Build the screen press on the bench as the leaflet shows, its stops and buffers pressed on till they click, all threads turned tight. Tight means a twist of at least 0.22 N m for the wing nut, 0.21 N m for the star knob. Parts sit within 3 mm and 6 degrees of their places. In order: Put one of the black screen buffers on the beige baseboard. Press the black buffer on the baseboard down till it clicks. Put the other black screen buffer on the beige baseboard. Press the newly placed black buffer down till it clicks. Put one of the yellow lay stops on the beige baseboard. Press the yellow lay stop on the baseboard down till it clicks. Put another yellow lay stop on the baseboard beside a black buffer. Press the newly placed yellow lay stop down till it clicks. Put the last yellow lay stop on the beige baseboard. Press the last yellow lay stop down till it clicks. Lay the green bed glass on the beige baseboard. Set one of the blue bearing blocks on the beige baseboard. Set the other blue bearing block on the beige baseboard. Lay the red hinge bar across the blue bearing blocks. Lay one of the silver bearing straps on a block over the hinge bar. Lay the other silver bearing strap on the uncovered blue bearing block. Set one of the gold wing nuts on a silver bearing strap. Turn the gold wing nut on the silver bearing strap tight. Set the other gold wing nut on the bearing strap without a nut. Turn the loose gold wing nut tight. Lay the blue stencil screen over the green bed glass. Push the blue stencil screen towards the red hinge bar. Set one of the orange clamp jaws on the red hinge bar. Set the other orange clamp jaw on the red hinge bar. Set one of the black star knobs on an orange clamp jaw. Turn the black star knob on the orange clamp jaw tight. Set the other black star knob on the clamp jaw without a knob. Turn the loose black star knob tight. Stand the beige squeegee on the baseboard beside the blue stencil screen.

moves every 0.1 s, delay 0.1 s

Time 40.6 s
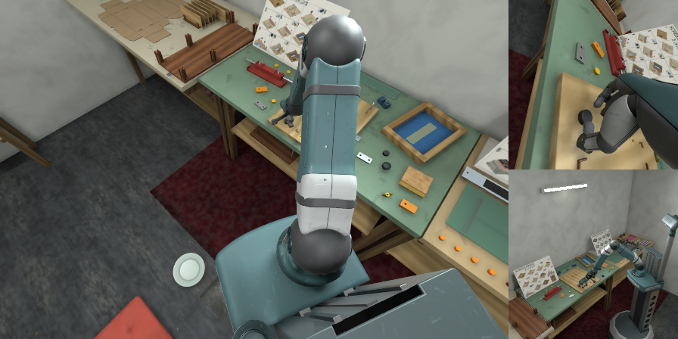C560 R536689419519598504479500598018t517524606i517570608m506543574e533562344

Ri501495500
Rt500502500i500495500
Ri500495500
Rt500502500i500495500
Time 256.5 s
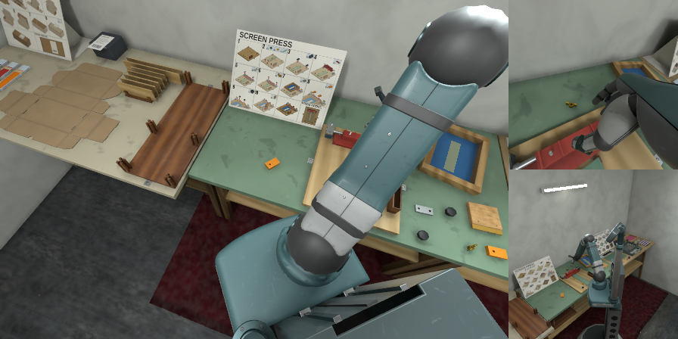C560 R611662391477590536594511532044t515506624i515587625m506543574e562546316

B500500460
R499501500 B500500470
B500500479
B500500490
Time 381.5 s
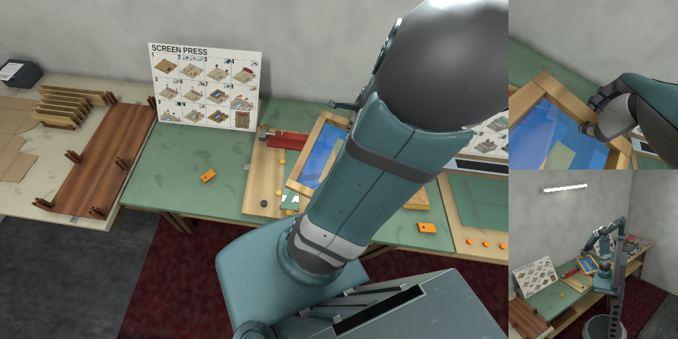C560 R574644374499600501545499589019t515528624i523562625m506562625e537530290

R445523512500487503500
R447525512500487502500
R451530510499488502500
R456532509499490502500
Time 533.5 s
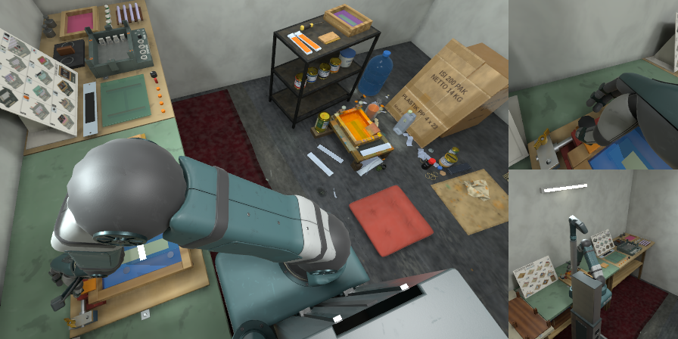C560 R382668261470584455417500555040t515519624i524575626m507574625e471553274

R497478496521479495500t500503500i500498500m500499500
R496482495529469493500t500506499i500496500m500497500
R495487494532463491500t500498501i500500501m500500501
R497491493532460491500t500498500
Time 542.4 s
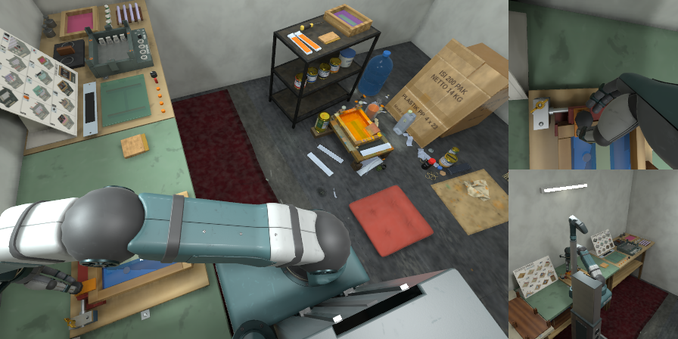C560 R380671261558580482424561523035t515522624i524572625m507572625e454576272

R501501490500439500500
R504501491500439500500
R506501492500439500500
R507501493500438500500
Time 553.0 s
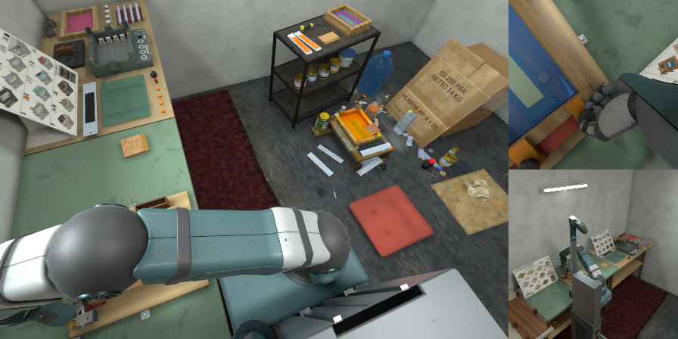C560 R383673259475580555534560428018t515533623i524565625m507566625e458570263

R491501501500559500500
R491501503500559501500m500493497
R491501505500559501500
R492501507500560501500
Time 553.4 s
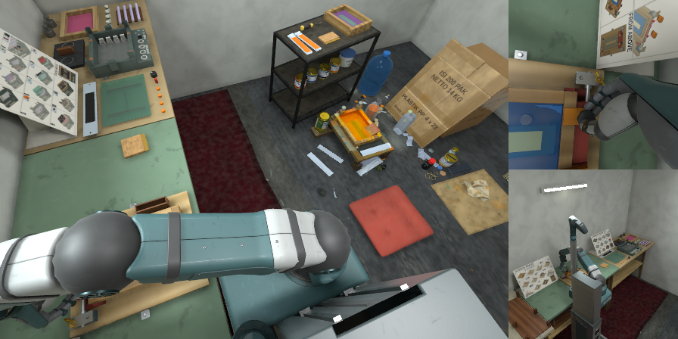C560 R381673259524580555469560427017t516533624i524565625m506565625e454578264

R494501508500560501500
R496501509500560501500
R498501510500561500500
R500501510500561500500
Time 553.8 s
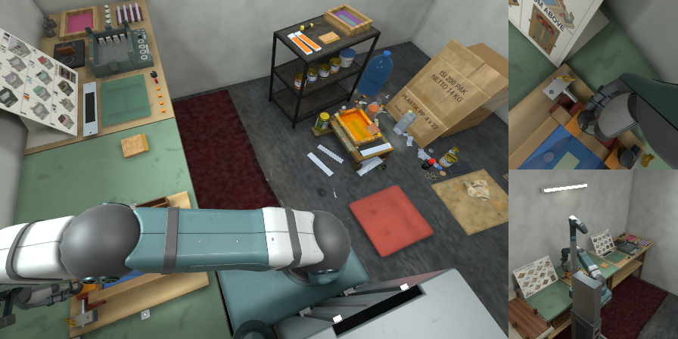C560 R380673260558580518424560476017t516533624i523565625m507565625e452580269

R502501509500560501500
R504501508500559501500
R505501508500558501500
R507501506500557500500
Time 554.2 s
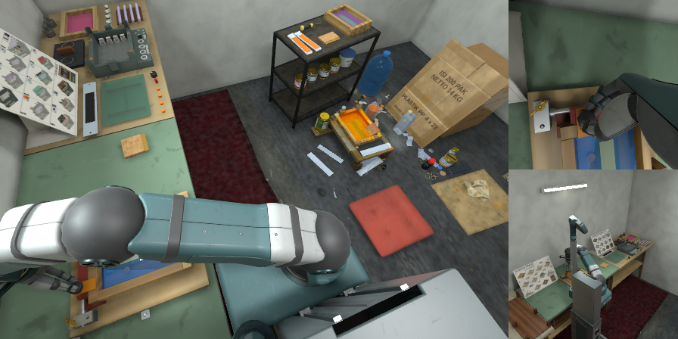C560 R380673261551580468433560543017t515533624i523564625m507565625e454575273

R508501504500557500500
R508501503500556500500
R509501501500555500500
R509501499500555500500
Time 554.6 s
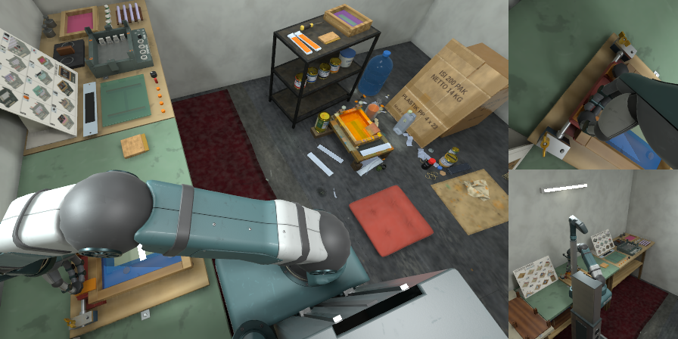C560 R381673262511580441485560578017t515533624i523564625m507565625e459568274

R508501498500554500500
R507501496500553500500
R506501495500553499500
R505501493500553499500
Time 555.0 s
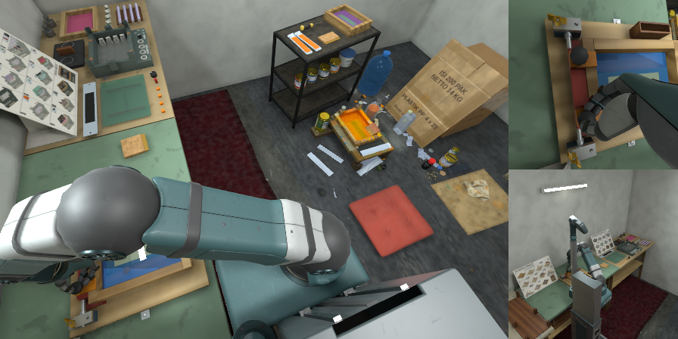C560 R383673262466580450544561566017t515533623i523564625m507565625e462563271

R504501493500549499500
R502501495500531500500
R501501498500512500500
Rt501509498i499493498m499494498
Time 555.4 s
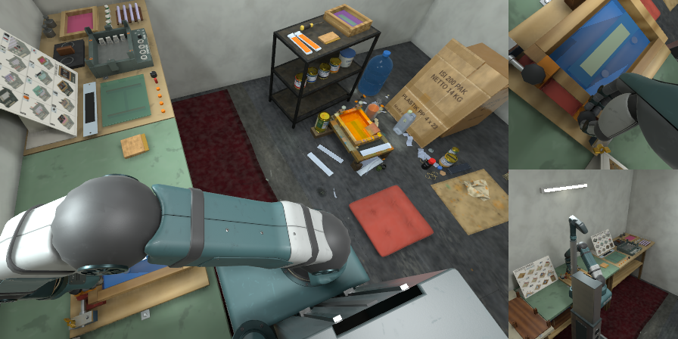C560 R384673261443579480575561526017t515533623i523564625m507565625e463562268

Rt501507498i499494498m499495498
R500501500500499499500t501504499i500496499m500497499
R501498501500495499500t500502500i500499500m500499500
R501495502500487499500t500499500i500501500m501501500
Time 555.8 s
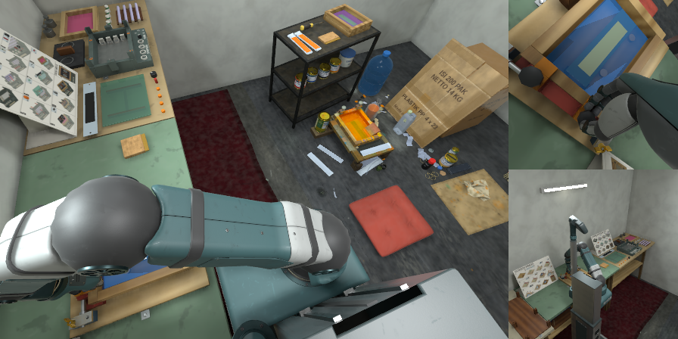C560 R384673261443580481575560526018t515532624i524564625m506565625e463562268

R499495505500472500500t500497500i499503500m500503500
R496498506500457500500t500494500i499505500m500505500
R494501507500448500500t500491500i500506500m500507500
R493501506500446500500m500504500
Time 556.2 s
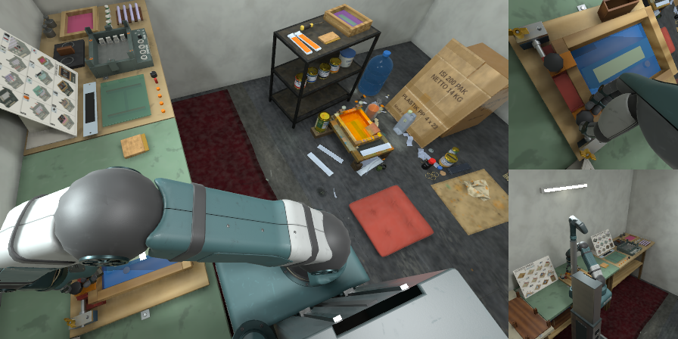C560 R383672262458580457556560557025t515529624i523569625m506569625e464561270

R492501504500446500500t500495501
R492501502500446500500
R491501500500444501500
R491501498500443501500t500499500
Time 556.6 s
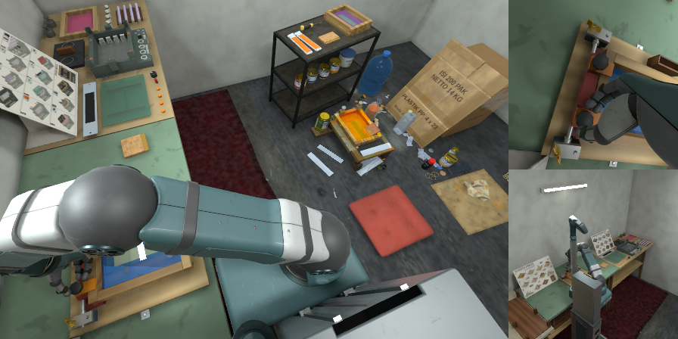C560 R382672263501580440500560580035t515522625i524572625m506572625e460565273

R492501497500443500500
R492501495500443500500
R493501493500441500500
R495501491500440500500
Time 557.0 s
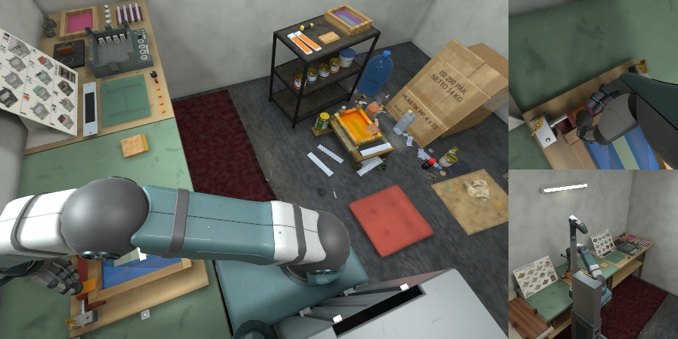C560 R380672262545580460441560554035t515522624i524572625m506572625e456572273

R497501491500440500500
R499501490500439500500
R501501490500438500500
R504501490500438500500
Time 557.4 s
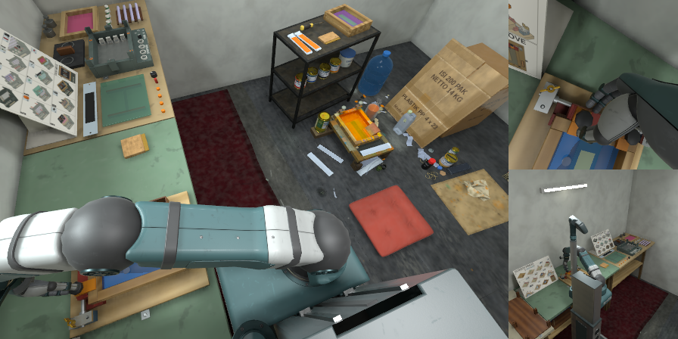C560 R379672260560580508421560489036t515522624i524572625m506572625e453580270

R506501492500439500500
R507501493500439500500
R508500495500439500500
R510500496500439500500
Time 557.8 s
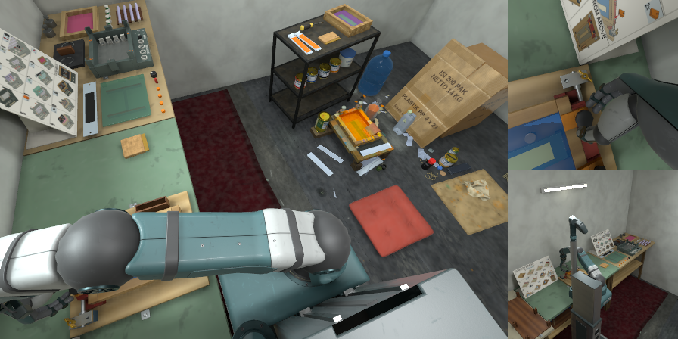C560 R381672258531580551459560432036t515522624i524572625m506572625e453579265

R510501499500440500500
R510501501500441500500
R509501503500442500500
R509500504500442499500
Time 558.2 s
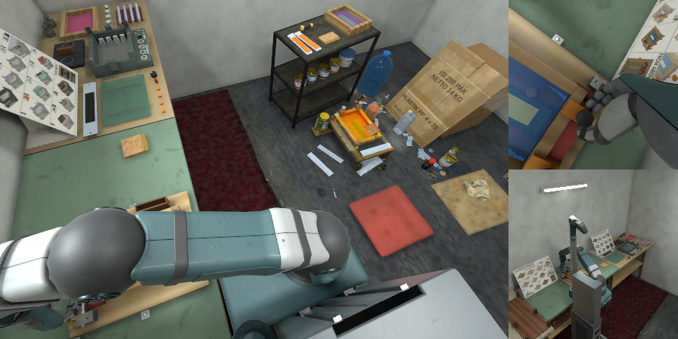C560 R383672258481580557525560424036t515522624i524572625m506572625e458571263

R508500506500443499500
R506501507500445500500
R503503508500446500500
R501504508500449500500
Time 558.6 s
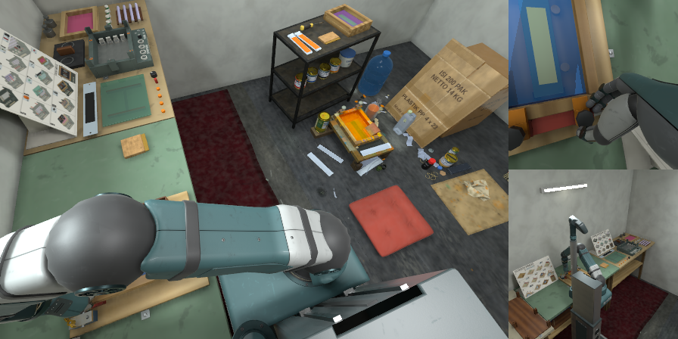C560 R384672259445580526572560466036t515522624i524572625m506572625e462564264

R499504505500467500500
hold
R500501500
hold
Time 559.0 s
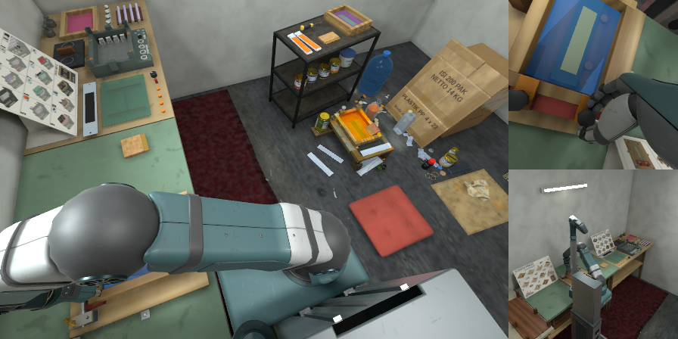C560 R384673260440580503580560496035t515522624i524572625m506572625e463562266

Rt500506500i500494500m500494500
R500502500t500504500i500496500m500496500
R500503500t501506499m500498499
R500502500500501500500t501511498i500496499m500496499
R501501500500503500500t501516496i499493498m500493498
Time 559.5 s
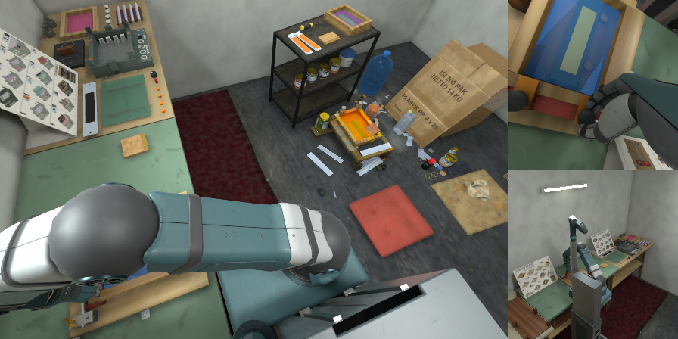C560 R384673260440580503580560495027t515526624i524568625m506568625e463563266

R501501499500511500500i499493498
R499501497500521500500t501510497i499493498m500493498
R498501495500535500500t501506498i500495499m500495498
R496501494500546500500t501500500i500498500m500497499
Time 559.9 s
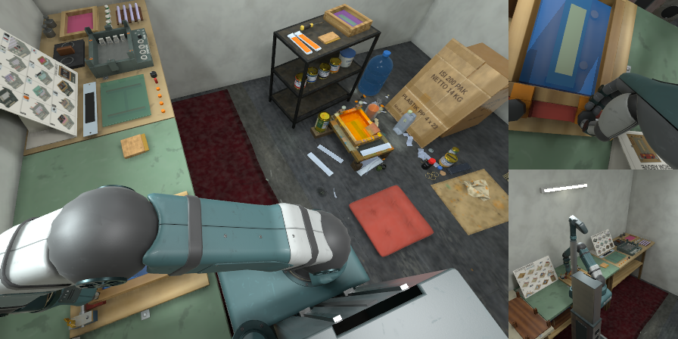C560 R384673260441580513578560483016t515534623i523565624m507566625e462563265

R495501494500553500500
R493501494500555500500t501499501
R492502496500557500500m499496499
R491502498500558500500t502502500i499496499m499495499
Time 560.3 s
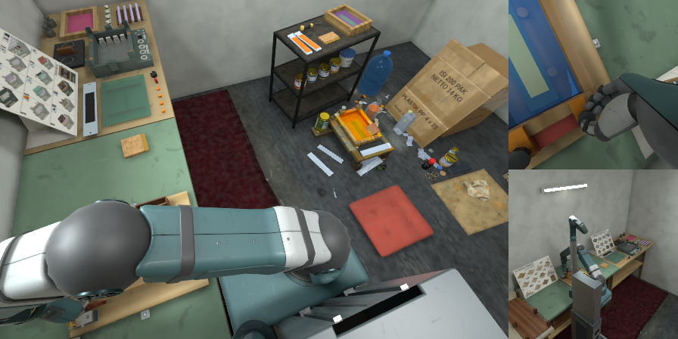C560 R383673259464580548548560436017t515534623i524565625m507567625e459568263

R490501500500558500500
R491501502500558500500t501502500i499497500m500497500
R492502503500559500500
R492502505500560501500
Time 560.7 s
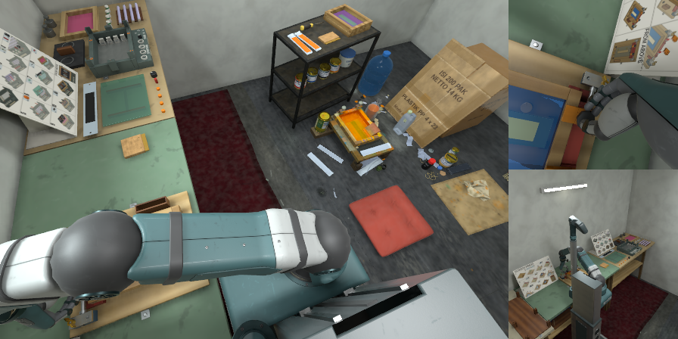C560 R382673259512580559486560422016t516534623i524564625m506565625e455576264

R493502507500561501500i500498499m500497499
R495502509500561500500
R497502510500561500500
R499502510500561500500
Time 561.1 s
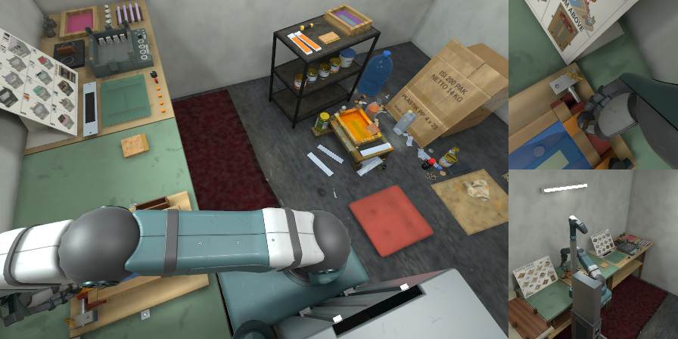C560 R380673259552580530431560460016t515533624i524564625m506565625e452580267

R501502510500560500500
R503502510500560500500
R506502508500559500500
R507502507500559500500
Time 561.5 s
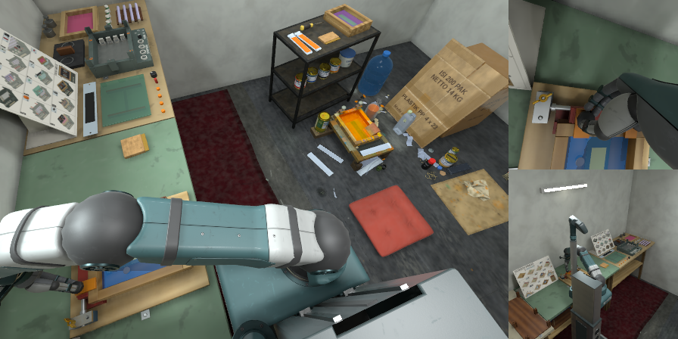C560 R380673261557580480425560527016t515533624i524564625m506565625e454577272

R509502506500558500500
R510502503500558500500
R510502501500556500500
R510502500500556500500
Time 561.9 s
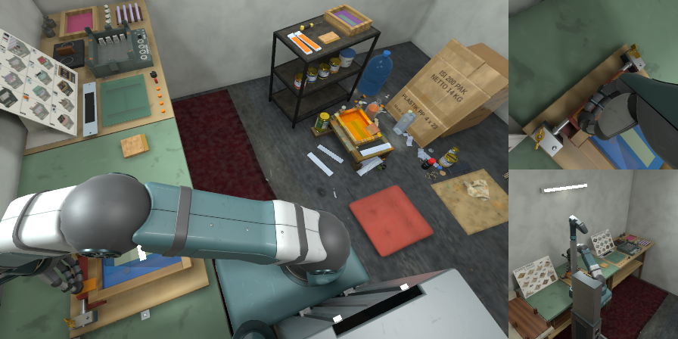C560 R381673262523580444469560574016t515533624i524564625m506565625e458569274

R509502498500555499500
R509502496500554499500
R508502495500553499500t502503499i500497500m500496499
R507502494500553500500
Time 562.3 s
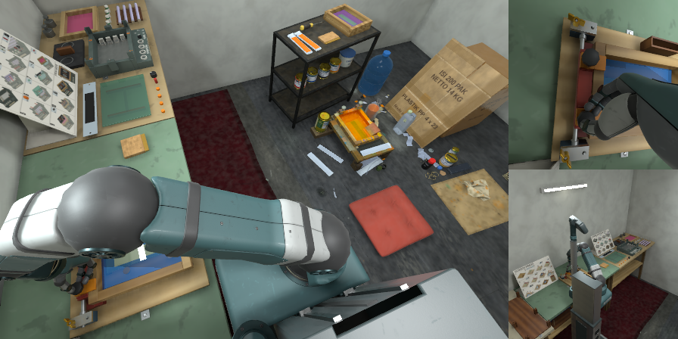C560 R383673262476580444531560574016t515534624i524564625m506565625e462564272

R505502493500553500500
R503502493500549499500
R501502495500531499500
R500502497500512500500i499498499
